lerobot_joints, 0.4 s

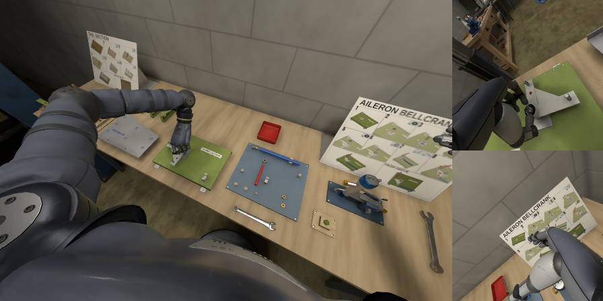R joints -10 58 44 131 -110 75 -81, 462 -384 359, 58 69 -43, 63 -72 -29, 96, tips 15 -12 123, 21 106 124, 4 106 125, -13 107 122, -28 104 102. L joints 79 49 -103 82 106 -98 -147, 437 324 50, 0 0 -100, 100 1 0, 10, tips 18 -29 107, 18 -64 108, 7 -44 67, -10 -40 58, -22 -40 53. Torso joints 762. Base. Head 17 56. Camera 118 20 614, 54 16 -83, 29 -96 0
{"right_j1.pos": -10.4, "right_j2.pos": 58.2, "right_j3.pos": 44.0, "right_j4.pos": 130.7, "right_j5.pos": -110.2, "right_j6.pos": 75.4, "right_j7.pos": -81.1, "right_grip.pos": 100, "right_thumb_x.pos": 14.9, "right_thumb_y.pos": -12.0, "right_thumb_z.pos": 123.1, "right_index_x.pos": 21.1, "right_index_y.pos": 105.6, "right_index_z.pos": 124.2, "right_middle_x.pos": 3.9, "right_middle_y.pos": 106.3, "right_middle_z.pos": 125.3, "right_ring_x.pos": -12.5, "right_ring_y.pos": 106.7, "right_ring_z.pos": 121.6, "right_little_x.pos": -28.2, "right_little_y.pos": 104.4, "right_little_z.pos": 102.2, "left_j1.pos": 78.9, "left_j2.pos": 48.7, "left_j3.pos": -103.3, "left_j4.pos": 82.3, "left_j5.pos": 106.3, "left_j6.pos": -98.4, "left_j7.pos": -146.6, "left_grip.pos": 10, "left_thumb_x.pos": 17.7, "left_thumb_y.pos": -29.0, "left_thumb_z.pos": 106.9, "left_index_x.pos": 18.4, "left_index_y.pos": -63.8, "left_index_z.pos": 107.9, "left_middle_x.pos": 6.6, "left_middle_y.pos": -44.1, "left_middle_z.pos": 66.6, "left_ring_x.pos": -9.8, "left_ring_y.pos": -40.1, "left_ring_z.pos": 58.3, "left_little_x.pos": -21.6, "left_little_y.pos": -40.0, "left_little_z.pos": 52.6, "t1.pos": 761.8, "forward.pos": 0.0, "left.pos": 0.0, "turn_left.pos": 0.0, "pan.pos": 16.8, "tilt.pos": 55.7}

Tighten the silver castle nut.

{"right_j1.pos": -10.4, "right_j2.pos": 58.2, "right_j3.pos": 44.1, "right_j4.pos": 130.8, "right_j5.pos": -110.1, "right_j6.pos": 75.4, "right_j7.pos": -81.0, "right_grip.pos": 100, "right_thumb_x.pos": 14.9, "right_thumb_y.pos": -12.0, "right_thumb_z.pos": 123.1, "right_index_x.pos": 21.1, "right_index_y.pos": 105.6, "right_index_z.pos": 124.3, "right_middle_x.pos": 3.9, "right_middle_y.pos": 106.3, "right_middle_z.pos": 125.3, "right_ring_x.pos": -12.6, "right_ring_y.pos": 106.7, "right_ring_z.pos": 121.6, "right_little_x.pos": -28.2, "right_little_y.pos": 104.3, "right_little_z.pos": 102.2, "left_j1.pos": 75.5, "left_j2.pos": 55.4, "left_j3.pos": -98.4, "left_j4.pos": 81.0, "left_j5.pos": 117.0, "left_j6.pos": -88.3, "left_j7.pos": -124.3, "left_grip.pos": 10, "left_thumb_x.pos": 17.5, "left_thumb_y.pos": -29.3, "left_thumb_z.pos": 106.8, "left_index_x.pos": 17.8, "left_index_y.pos": -64.0, "left_index_z.pos": 107.9, "left_middle_x.pos": 6.6, "left_middle_y.pos": -44.1, "left_middle_z.pos": 73.5, "left_ring_x.pos": -9.8, "left_ring_y.pos": -40.1, "left_ring_z.pos": 63.4, "left_little_x.pos": -21.6, "left_little_y.pos": -38.8, "left_little_z.pos": 59.3, "t1.pos": 761.3, "forward.pos": -0.1, "left.pos": 0.0, "turn_left.pos": 0.0, "pan.pos": 16.8, "tilt.pos": 55.7}
